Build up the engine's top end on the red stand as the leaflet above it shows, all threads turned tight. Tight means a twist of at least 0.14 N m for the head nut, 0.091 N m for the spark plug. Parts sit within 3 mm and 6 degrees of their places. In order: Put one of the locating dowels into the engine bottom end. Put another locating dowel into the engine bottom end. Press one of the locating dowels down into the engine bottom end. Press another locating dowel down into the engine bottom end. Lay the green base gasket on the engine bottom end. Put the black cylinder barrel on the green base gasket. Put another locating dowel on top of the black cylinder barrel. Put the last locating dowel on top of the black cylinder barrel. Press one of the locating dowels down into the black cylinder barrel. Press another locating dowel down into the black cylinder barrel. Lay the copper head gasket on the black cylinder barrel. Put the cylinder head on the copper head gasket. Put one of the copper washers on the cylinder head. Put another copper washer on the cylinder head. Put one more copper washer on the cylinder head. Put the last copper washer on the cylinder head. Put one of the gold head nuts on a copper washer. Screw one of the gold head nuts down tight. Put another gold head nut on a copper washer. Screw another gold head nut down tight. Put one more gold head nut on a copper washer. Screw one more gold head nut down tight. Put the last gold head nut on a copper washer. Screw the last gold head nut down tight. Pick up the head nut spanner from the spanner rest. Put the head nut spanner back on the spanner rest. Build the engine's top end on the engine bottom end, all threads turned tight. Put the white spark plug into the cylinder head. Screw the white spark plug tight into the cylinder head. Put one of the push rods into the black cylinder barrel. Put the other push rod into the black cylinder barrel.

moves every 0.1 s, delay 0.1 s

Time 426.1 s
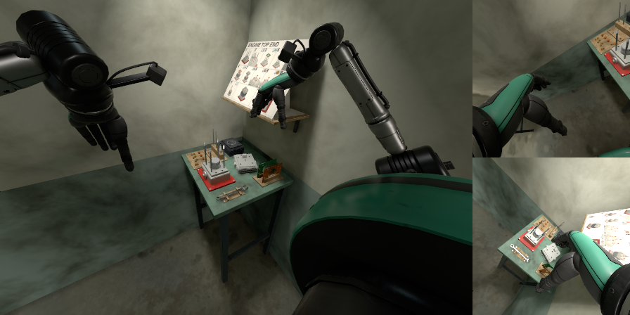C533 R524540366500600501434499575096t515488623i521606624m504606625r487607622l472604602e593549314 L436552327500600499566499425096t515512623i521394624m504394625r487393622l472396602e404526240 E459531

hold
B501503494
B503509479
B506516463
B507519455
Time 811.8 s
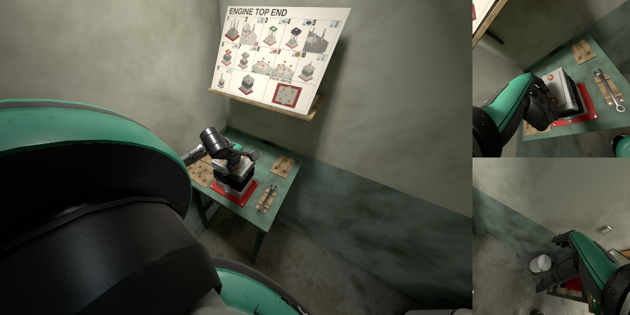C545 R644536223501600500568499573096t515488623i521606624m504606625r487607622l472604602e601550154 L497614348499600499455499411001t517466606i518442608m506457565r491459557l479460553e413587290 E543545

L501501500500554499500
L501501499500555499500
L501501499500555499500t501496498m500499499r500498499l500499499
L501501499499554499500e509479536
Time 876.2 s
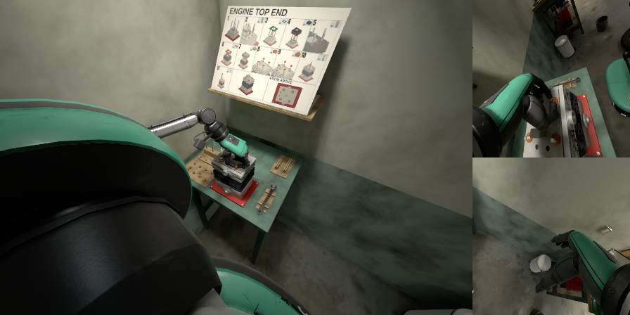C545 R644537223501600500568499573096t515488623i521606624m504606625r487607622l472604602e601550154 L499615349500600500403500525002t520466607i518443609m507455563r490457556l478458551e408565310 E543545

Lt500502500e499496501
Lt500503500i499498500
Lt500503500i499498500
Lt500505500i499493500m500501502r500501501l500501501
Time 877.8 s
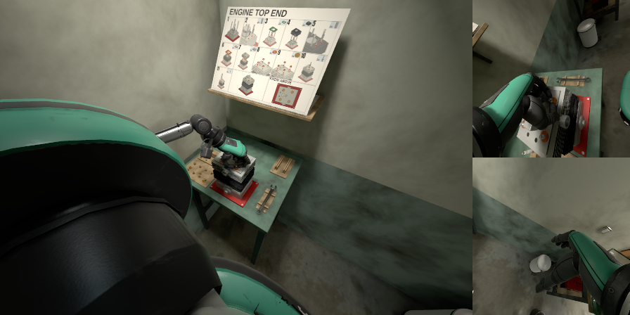C545 R644537223501600500568499573096t515488623i521606624m504606625r487607622l472604602e601550154 L498615349500600500400500491004t518468607i518440609m507457574r490460566l479461559e405568303 E543545

L499500500t500500499i501503498
Lt501490494i503513492m500500498r500500498l500500499
Lt502480488i505521485m500500497r500500497l500500497
Lt503476485i505526480m500500497l501500497
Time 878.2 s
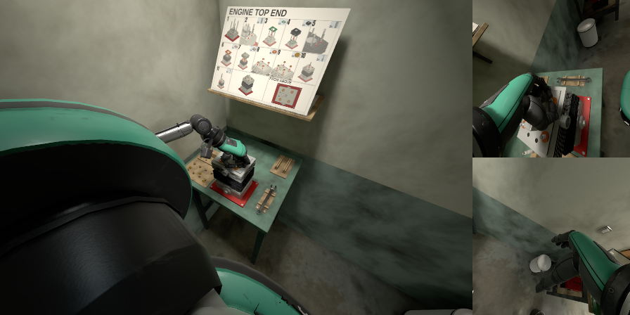C545 R644537223501600500568499573096t515488623i521606624m504606625r487607622l472604602e601550154 L498615349500600500400500492003t518466606i520440609m507456572r490460565l479461559e404568303 E543545

Lm500500497r500500497
L500500500t504475484i506527479m500500497r500500497l501499498
Lm500500497l500500498
L501500501t505475483m500500497r500500497l500500498
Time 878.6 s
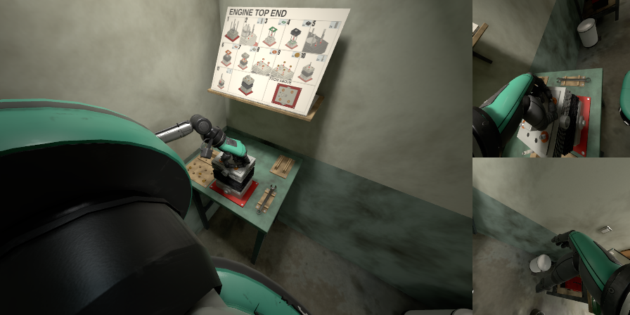C545 R644537223501600500568499573096t515488623i521606624m504606625r487607622l472604602e601550154 L498615349500600500400500491002t517465606i518440609m507456568r491460561l479460555e404568303 E543545

Lm500500497l500500498
L501501501500502500500m500500497r500499497l500499498
L502500500500507500500
L502500500500513500500m500499498l500499498
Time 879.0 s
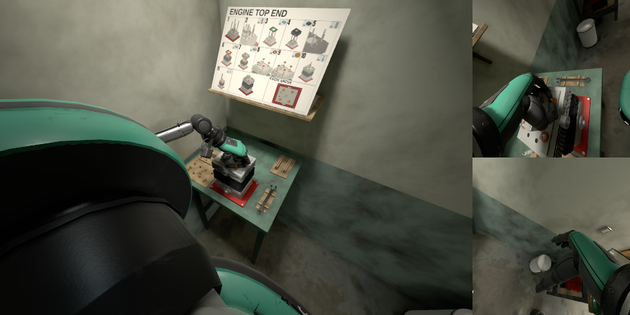C545 R644537223501600500568499573096t515488623i521606624m504606625r487607622l472604602e601550154 L498615349500600500400500493002t517466606i518440609m507456565r491459558l479460553e405568304 E543545

L503501500499517500500i507527478r499499499
L503501499499518500500
L503501499500518500500
L503501498500517500500r500499499l500499500
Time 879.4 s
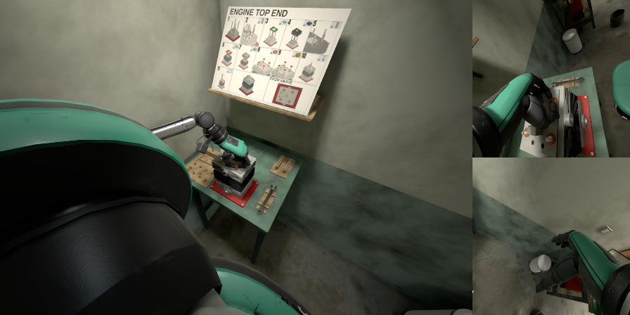C545 R644537223501600500568499573096t515488623i521606624m504606625r487607622l472604602e601550154 L499615349500600500401500515003t520466606i518440609m507455563r490459557l478459551e407565308 E543545

L503501497500515500500
L503501497499513500500t501475482r500498499
L503501496499512500500
L502501496500512500500
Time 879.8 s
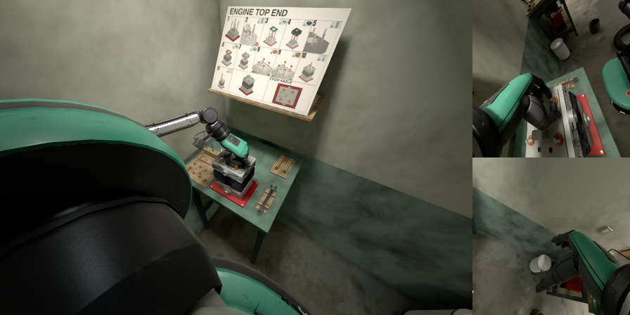C545 R644537223501600500568499573096t515488623i521606624m504606625r487607622l472604602e601550154 L499615349500600500406500534003t521466607i518441609m507455563r490457556l478458551e409564312 E543545

L502501495500511500500i507527477
L502501495500510500500
L502501496500509500500t499474482
L502501496499508500500e504497507
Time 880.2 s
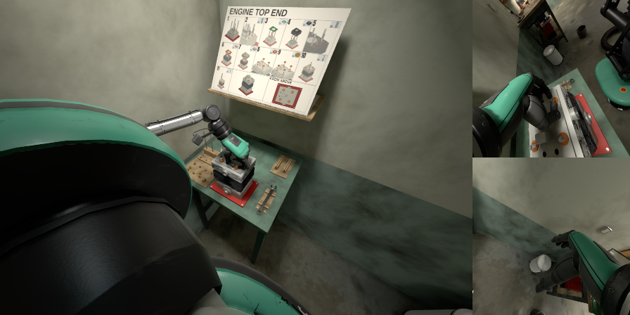C545 R644537223501600500568499573096t515488623i521606624m504606625r487607622l472604602e601550154 L499615348500600500412500548003t522467607i518441609m507455563r490457556l478458551e411563315 E543545

L502501496499505500500e503497505
Le501499502
hold
hold
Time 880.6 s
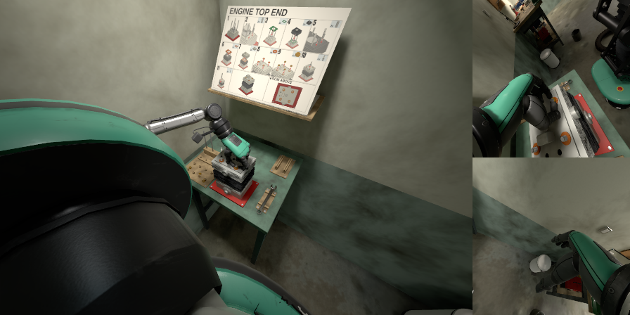C545 R644536223501600500568499573096t515488623i521606624m504606625r487607622l472604602e601550153 L499615348500600500415500552003t522467607i518441609m507455563r490457556l478458551e413562317 E543545

hold
L499501498
L498501499t499480488i505521484
L498501499500501501500t499493496i502509495
Lt500501500i500499500
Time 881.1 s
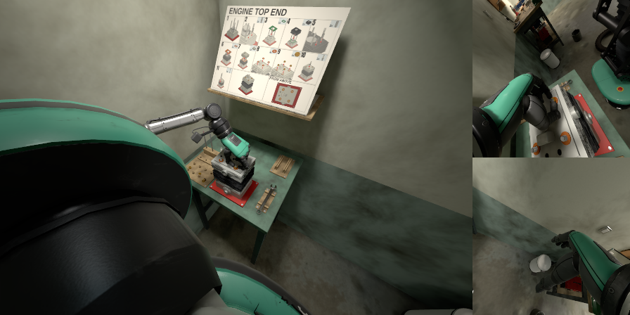C545 R644537223501600500568499573096t515488623i521606624m504606625r487607622l472604602e601550154 L499615349500600500415500552003t522467607i518441609m507455563r490457556l478458551e412562317 E543545

Lt500502500
Lt501503500i500498500
Lt500503501i499498500
Lt499504500i499494499m500500502r500501501l500501501
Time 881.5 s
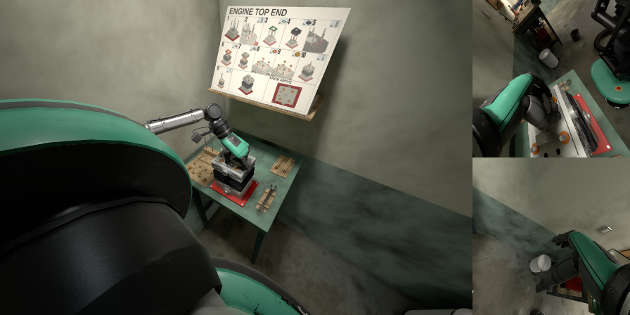C545 R644536223501600500568499573096t515488623i521606624m504606625r487607622l472604602e601550154 L498615348499600500415500553007t522469607i518439609m507455563r490457556l478458551e412561317 E543545

Lt497502500m500501506r500501502l500500503
Li500497499m500502507r500502506l500501504
Lt497499499i500501499m500501507r500501504l501503504
L500500500500498500500m499500505r500502506l501502504
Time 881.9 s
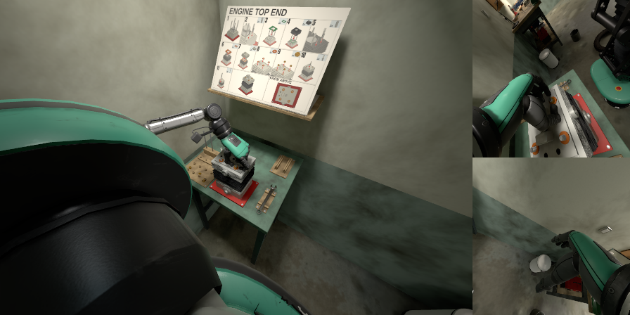C545 R644537223501600500568499573096t515488623i521606624m504606625r487607622l472604602e601550154 L498615348499600500415499553011t519471607i517434608m507457570r490459560l478459555e412561317 E543545

L500500500500491500500r500501505l501501504
L499500500500483500500t499500500r500501503l500500502
L499500500500472500500r500500502l500500502
L499500500500464500500m500500501
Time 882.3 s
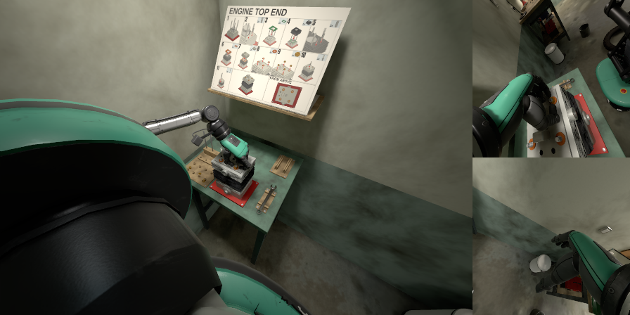C545 R644537223501600500568499573096t515488623i521606624m504606625r487607622l472604602e601550154 L498615348499600500408499538010t518471606i517435608m506457573r490460565l478461559e410561315 E543545

L499499499500467499500
L499499500501475499500t500498500i500503500
L500499500500486500500t500495500i500505500
Li501505500
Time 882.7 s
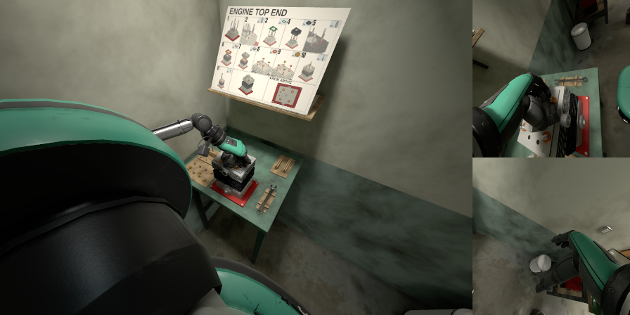C545 R644536223501600500568499573096t515488623i521606624m504606625r487607622l472604602e601550154 L498615349500600500400500497008t517470606i518436608m506457574r490460566l478461560e404565306 E543545

Li501505500
Li501505500
Lt500504500i500505500
Lt501497498i501505497m500499500
L499501500t502486492i503514490m500500498r500500497l501500498
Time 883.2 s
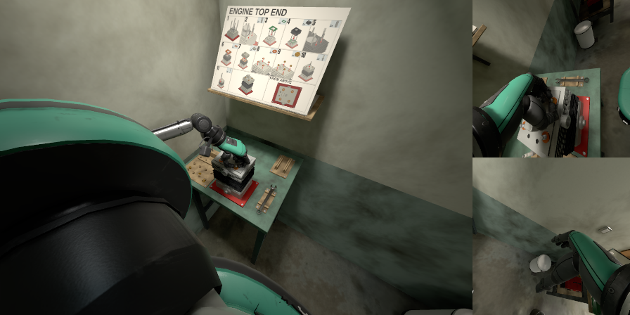C545 R644537223501600500568499573096t515488623i521606624m504606625r487607622l472604602e601550154 L498615348499600499400499495003t517467606i518442609m506457574r490460566l478461560e404565305 E543545

Lt503477486i505521483m500500497l501500497
Lt503476484i505523481m500500497r500500497
Lt503474483i506525480m500500497r500500497l501500497
Lm500500497r500500497
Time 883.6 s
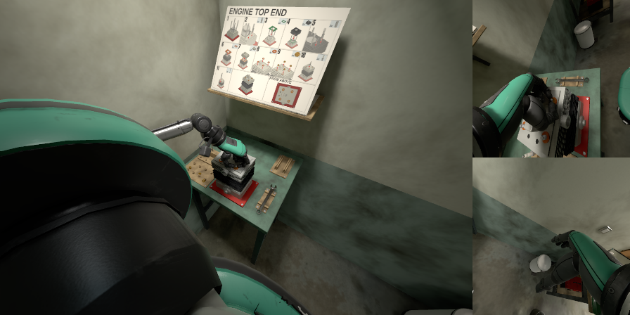C545 R644537223501600500568499573096t515488623i521606624m504606625r487607622l472604602e601550154 L498615348499600500400499495001t518466606i519442608m506457571r490460563l479461557e404565305 E543545

L500501500m500500497r500500497l500500498
L501501500i506526479m500500497r500500497l500500498
hold
Lm500500497r500499498l500499498
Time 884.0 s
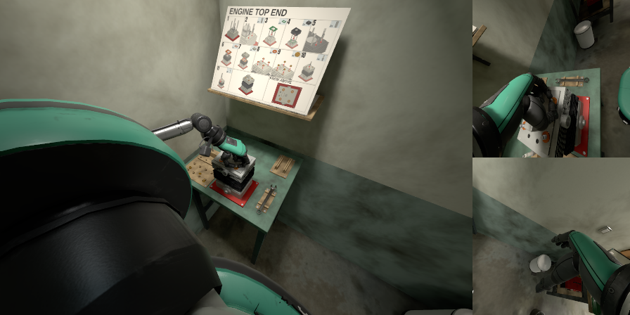C545 R644537223501600500568499573096t515488623i521606624m504606625r487607622l472604602e601550154 L498615349499600499400499495001t518465606i519442609m506457567r490460560l479461554e404565305 E543545

L502501500500501500500
L502501500500507500500
L503501500500513500500m500499498r499499499l500499499
L503501500500516500500
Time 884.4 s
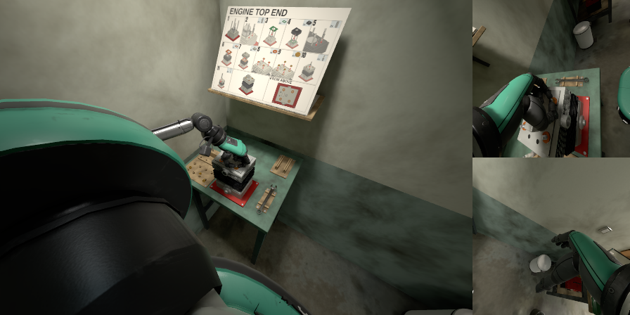C545 R644536223501600500568499573096t515488623i521606624m504606625r487607622l472604602e601550154 L498615349499600500400499499001t518465606i518442609m506457564r491459558l479460552e405564306 E543545

L504502499500517500500
L504502499500516500500m500499499r500499499l500499499
L503502498500515500500
L503502498500514500500
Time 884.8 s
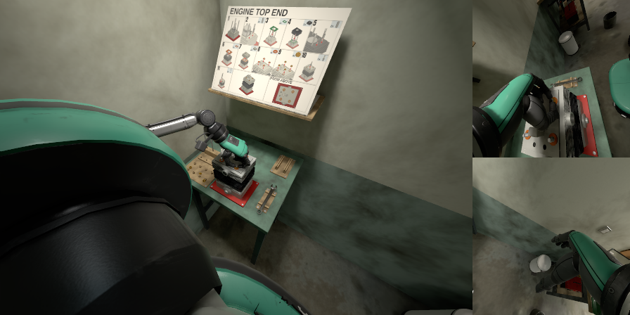C545 R644536223501600500568499573096t515488623i521606624m504606625r487607622l472604602e601550154 L499615349499600500402499521002t520466607i518442609m506455563r490458557l478459551e407562311 E543545

L503502497500513500500
L503502497499512500500
L503502497499512500500
L502502496500511500500
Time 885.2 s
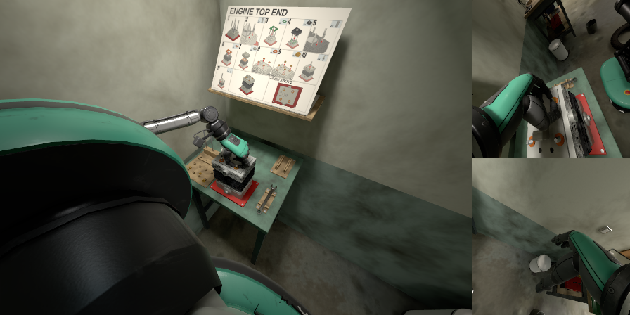C545 R644536223501600500568499573096t515488623i521606624m504606625r487607622l472604602e601550154 L499615349499600500407499537002t522466607i518442609m506455562r490458556l478458551e410560315 E543545

L502502496500510500500
L502502496499509500500
L502502496499508500500t498474480r500499499
hold
